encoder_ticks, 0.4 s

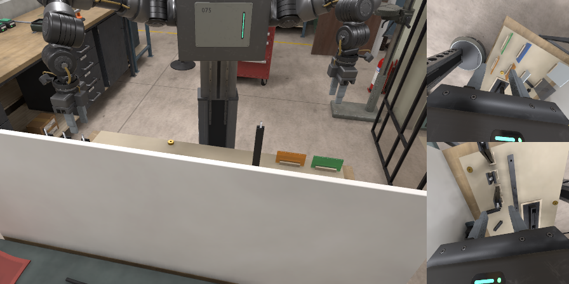R joints 122 46 -133 86 -72 23 49, 550 -460 1170, 0 0 -100, -97 23 0, 46. L joints 135 54 -132 128 -72 17 67, 410 379 1183, 0 0 -100, 100 0 0, 50. Torso joints 886. Base. Camera 1350 -84 1722, -79 3 -62, 3 100 1
3437,2569,530,3022,1223,2311,2601,46,3580,2661,543,3499,1228,2242,2809,50,886,0,0,2048

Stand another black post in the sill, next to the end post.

3421,2571,532,3024,1235,2299,2607,46,3580,2661,543,3498,1228,2242,2808,50,886,0,0,2048
